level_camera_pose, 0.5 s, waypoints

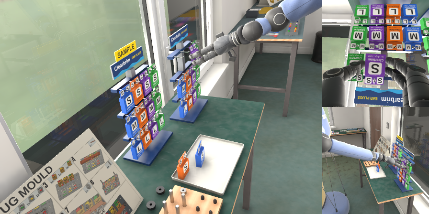R 118 411 1131, -78 44 44, -50 -2 -86, 51, tips 0 -38 176, 15 36 178, -15 36 178. Base. Camera 692, -6 50 86, 99 13 0
R529603533422544544450498414051t500500500i500500500m500500500 B500500500

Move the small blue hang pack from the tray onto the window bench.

R529603533422544544450498414060t500496500i500505500m500505500
